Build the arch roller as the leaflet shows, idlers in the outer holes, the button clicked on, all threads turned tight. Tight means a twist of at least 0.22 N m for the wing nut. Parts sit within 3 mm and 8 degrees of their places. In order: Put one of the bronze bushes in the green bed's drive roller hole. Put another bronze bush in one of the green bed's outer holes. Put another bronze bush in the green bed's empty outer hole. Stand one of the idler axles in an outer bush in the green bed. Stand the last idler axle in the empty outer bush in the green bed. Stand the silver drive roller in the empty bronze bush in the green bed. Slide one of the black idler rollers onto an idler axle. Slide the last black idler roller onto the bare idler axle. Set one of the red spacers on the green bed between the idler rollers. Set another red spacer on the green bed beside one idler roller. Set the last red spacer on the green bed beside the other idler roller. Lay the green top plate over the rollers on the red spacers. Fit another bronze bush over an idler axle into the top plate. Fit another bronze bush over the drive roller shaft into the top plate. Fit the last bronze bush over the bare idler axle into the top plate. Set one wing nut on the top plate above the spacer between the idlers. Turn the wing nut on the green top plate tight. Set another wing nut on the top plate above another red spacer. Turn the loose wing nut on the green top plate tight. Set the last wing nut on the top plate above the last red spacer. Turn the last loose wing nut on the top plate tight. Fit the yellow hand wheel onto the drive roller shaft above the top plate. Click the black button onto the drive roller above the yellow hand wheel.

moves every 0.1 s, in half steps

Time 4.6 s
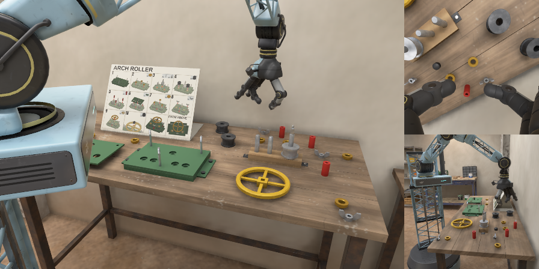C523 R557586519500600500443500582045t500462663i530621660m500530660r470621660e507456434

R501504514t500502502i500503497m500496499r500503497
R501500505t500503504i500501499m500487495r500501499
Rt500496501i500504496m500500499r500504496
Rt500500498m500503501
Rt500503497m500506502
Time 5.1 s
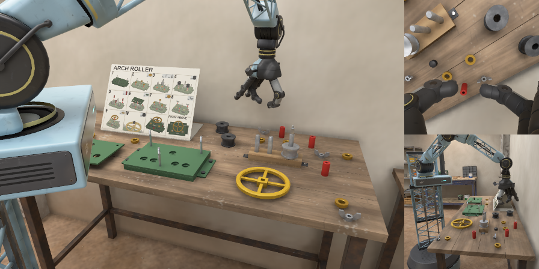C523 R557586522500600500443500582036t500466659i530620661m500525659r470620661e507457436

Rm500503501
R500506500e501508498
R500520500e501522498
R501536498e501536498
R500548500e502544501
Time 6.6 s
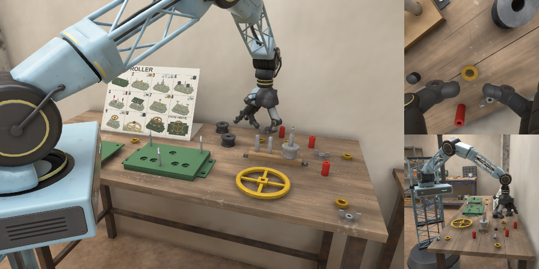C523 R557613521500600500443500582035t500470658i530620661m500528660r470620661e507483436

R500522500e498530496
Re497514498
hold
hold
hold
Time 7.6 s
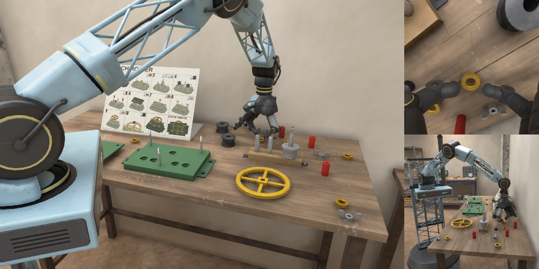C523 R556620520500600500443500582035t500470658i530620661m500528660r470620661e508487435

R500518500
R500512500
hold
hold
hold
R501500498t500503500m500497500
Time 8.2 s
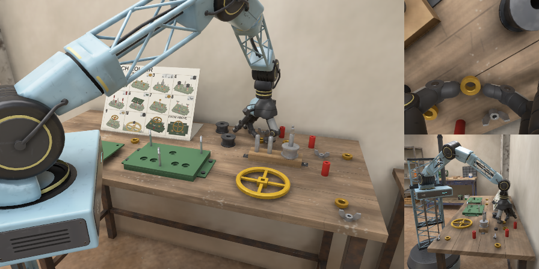C523 R556622520500600500443500582035t500470658i530620661m500528660r470620661e508489435

Rt500505500m500496500
hold
Rt500504500m500496500
Rt500503500m500496500
Rt500499500i500504496m500499500r500504496
Rt500501498i500502498m500496498r500502498
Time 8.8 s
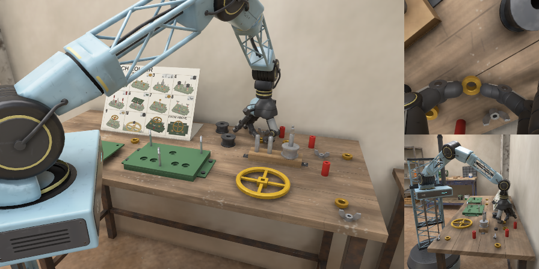C523 R556622520500600501443499582027t500474658i530620661m500524660r470620661e508489435

Ri500500499r500500499
Rt500503499i500499500m500495499r500499500
hold
Ri500502498m500496499r500502498
Rt500504499i500503498m500495499r500503498
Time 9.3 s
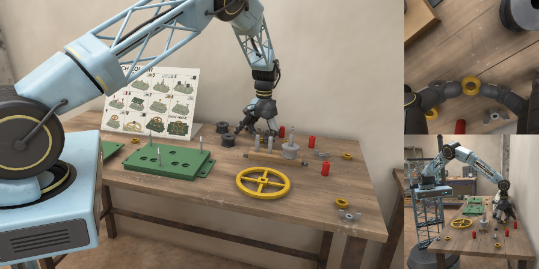C523 R556622520500600501443499582026t500473658i530613667m500522660r470613667e508489435

Rm500495498
R500500500
R500496500t500505498i500501499m500494498r500501499
R500492500i500499501m500493498r500499501
R500490500t500506498i500498501m500492497r500498501
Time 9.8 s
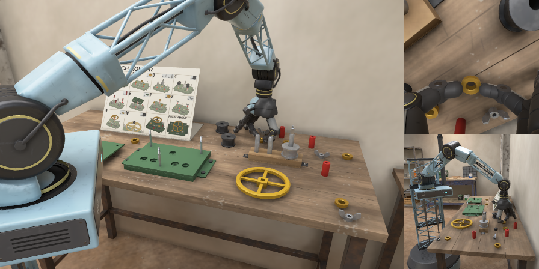C523 R556621520500600500443500582025t500474658i530614666m500522660r470614666e508488435

R498484499t500506497i500499501m500491496r500499501
R495476497t500507497i500498501m500490495r500498501
R482466492500502500500i500495503m500489495r500495503
R461458487500508500500
R434456478500512500500t500508496i500493505m500487494r500493505
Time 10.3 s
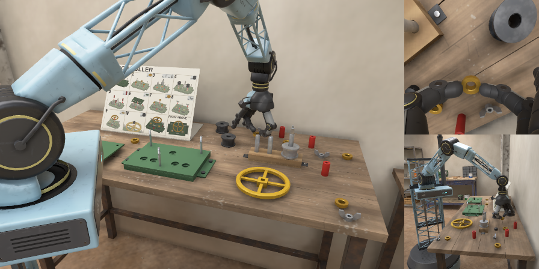C523 R552615518500600501445499583025t500474658i530609669m500522660r470609669e505482433

R410458468500518500500i500492505r500492505
R393464461500522500500
R383468458499526502500i500498501r500498501
R379470458499528502500i500499500r500499500
R377470457499530502500i500498501r500498501
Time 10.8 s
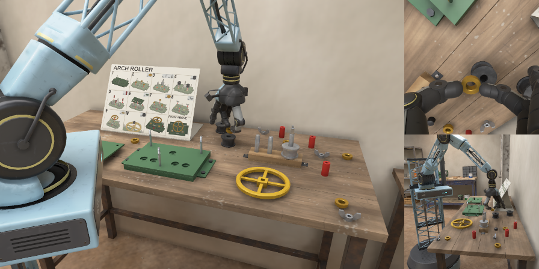C523 R521605507501600501466499594025t500474658i530602673m500522660r470602673e488460428

R377470457499532502500
R377470457499532502500i500497501r500497501
R377472457499530502500
R377472457499528502500
R381484459499526502500i500496501r500496501
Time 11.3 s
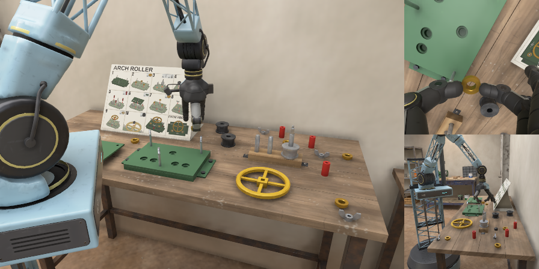C523 R489597495501600501494499600025t500474658i530598675m500522660r470598675e466443422

R384504461499524502500
R406532466498520503500
R437554477498514503500
R468560488499508502500
R486552496
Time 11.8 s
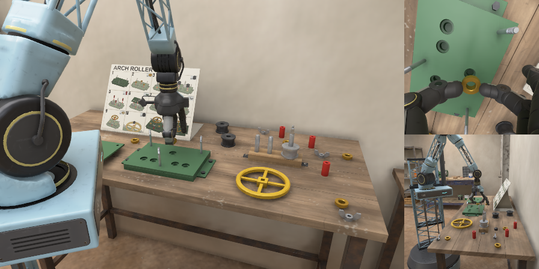C523 R471608489500600500508500600025t500474658i530595676m500522660r470595676e457441426

R496536500
R500522500
R501512498
hold
hold
hold
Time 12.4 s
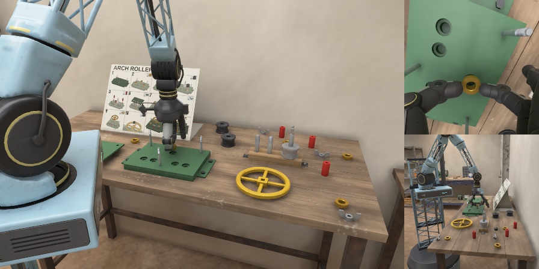C523 R471612489500600500508500600025t500474658i530595676m500522660r470595676e458444430

R503508499502500497500
R505518496501500494500
R502520497
R501514498501500498500
R500512500
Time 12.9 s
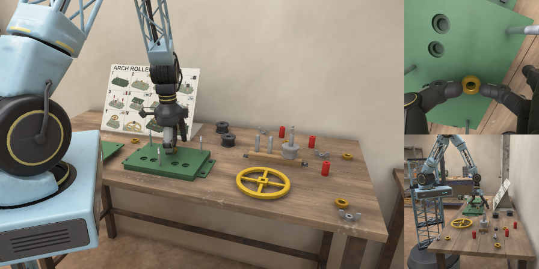C523 R471616488503600501508499600025t500474658i530595676m500522660r470595676e457445433

R500510500
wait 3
Rt500504498m500494497
Rt500501500m500499500
Rt500499500m500501500
hold
Rt500498500m500502500
Rt500496500i500510495m500504500r500510495
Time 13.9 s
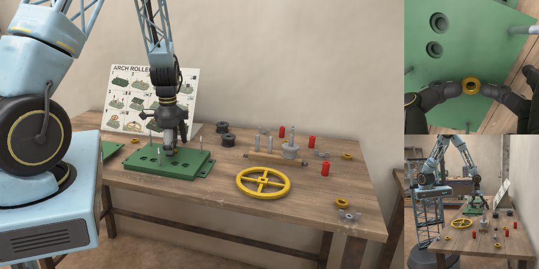C523 R471617488503600501508499600027t500473658i530595676m500523660r470595676e457446434

Ri500520489m500505500r500520489
Ri500518490r500518490
Ri500519488r500519488
hold
Ri500509493r500509493
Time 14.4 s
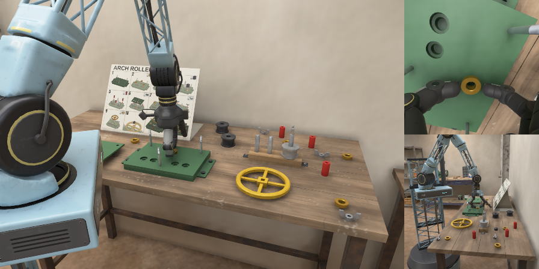C523 R471617488503600501508499600034t500470658i530620661m500528660r470620661e457446434

Ri500504496r500504496
R500490500
R500472500i500503497r500503497
R495450501500494500500i500503497r500503497
R485432510500484500500i500503497r500503497
R464432530500468500500i500503497r500503497
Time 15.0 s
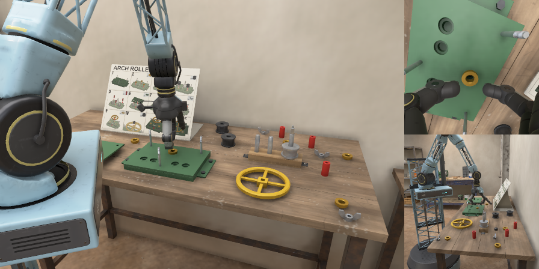C523 R470608489503600502502498600035t500470658i530621661m500528660r470621661e455441427

R437444553499450502500
R417464567497438501500i500503497r500503497
R411478573497430501500
R410486575499428502500
R413488574499428502500i500503497r500503497
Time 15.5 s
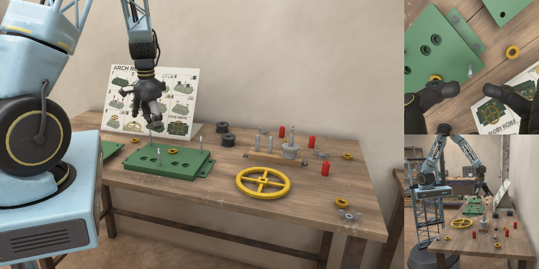C523 R450598506501600501448500586035t500470658i530619662m500528660r470619662e453441429

R414500573499430502500i500506495r500506494
R416522569499434502500
R434548554499444502500r500507494
R460566532500460500500
R482566515500476500500r500503497
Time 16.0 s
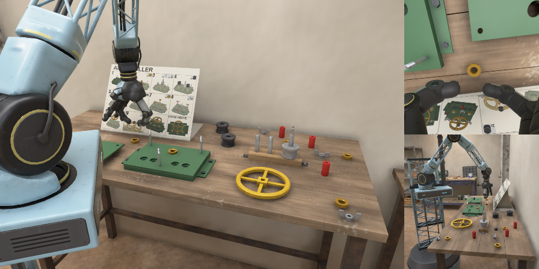C523 R431606522500600500411500546035t500470658i530624658m500528660r470622659e454453445

R494552503r500503497
R499536502502498501500
R501522498r500505496
R501512498
Rr500503497
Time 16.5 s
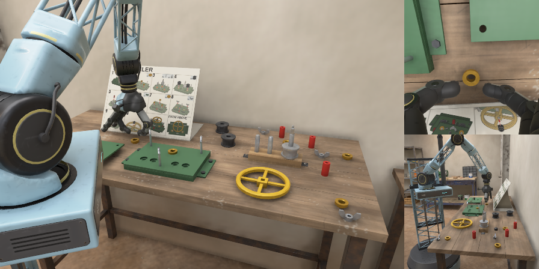C523 R430615522500600500409500542035t500470658i530624657m500528660r470623658e455458451

hold
hold
hold
R501512498
R500522496
R500526496
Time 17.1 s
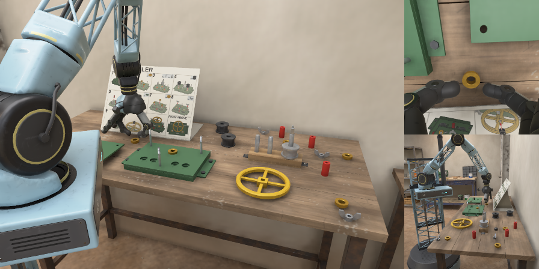C523 R430618522500600500409500542035t500470658i530624657m500528660r470625657e455459452

R501522498
R501516498
R500510500
R498504499
hold
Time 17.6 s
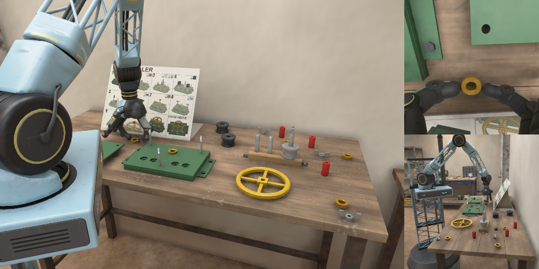C523 R430622522500600500409500542035t500470658i530624657m500528660r470625657e455461454

hold
hold
Rt500504500m500496500
Rt500505500m500495500
Rt500505500m500495500
Rt500504500m500495500
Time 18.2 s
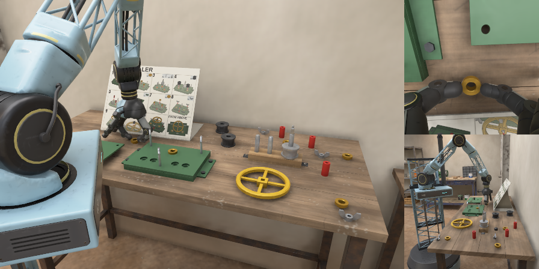C523 R430622522500600500409500542027t500474658i530624657m500524660r470625657e455461454

Rt500499500m500495500
Rt500500499m500496498r500498502
Rt500501498i500497502m500495497r500494505
Rt500504498i500495504m500495497r500493506
Ri500495504r500493506
Rt500505498i500492506m500495498r500492506
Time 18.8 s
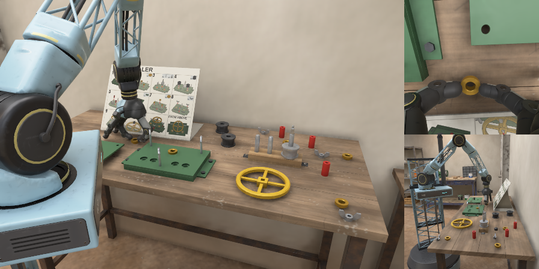C523 R430622522500600500409500542025t500473658i530620661m500521660r470619662e455461454

Ri500492506m500494498
Rt500506498i500492506m500493498r500495504
Rt500506497i500492505m500492497r500494504
R500498500t500507497i500492505m500491497r500494504
R500496500i500493504m500490496r500496503
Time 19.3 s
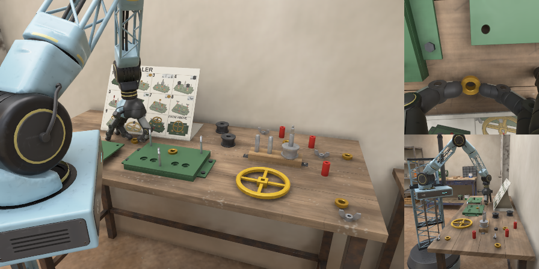C523 R430622522500600500409500542025t500473658i530610668m500522660r470610668e455461454

R500492500t500508496i500492504m500489495r500495503
R501490498i500492504m500488494r500495503
R501484498t500509496i500493504r500497502
R501474498i500495503r500496502
R502458497500498500500
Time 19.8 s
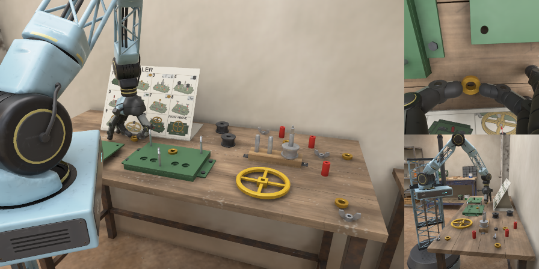C523 R430618521500600500409500542025t500474658i530598675m500522660r470604672e455459452

R503438490500494500500i500497501m500487494r500498501
R512424472500482500500r500497501
R520418445500466500500
R532434417500452500500
R541466394498444499500r500496502
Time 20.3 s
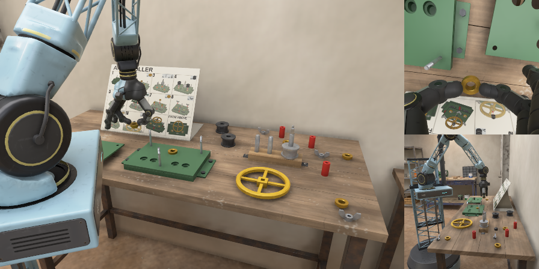C523 R434600511500600501402500520025t500474658i530595676m500522660r470599674e458446434

R545500383497440501500
R543522382497440501500
R538532395498448499500
R530536416498462499500
R522536441497476501500
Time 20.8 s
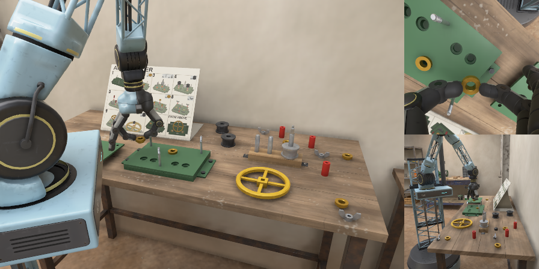C523 R444604485500600501403500475025t500474658i530595676m500522660r470596676e466441418

R514536464497486501500
R506532482500494500500
R500522496500498500500
R501510498
hold
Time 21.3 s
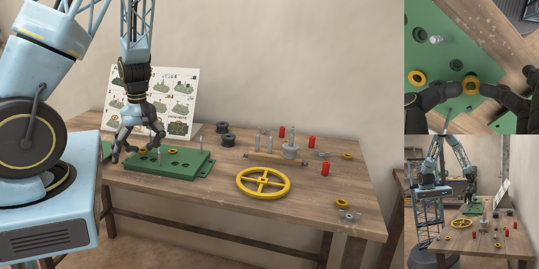C523 R447611478499600500406499466025t500474658i530595676m500522660r470596676e469443421

R500500500
R500500500
hold
R500506500
R501518498502500504500
R501524498501500505500
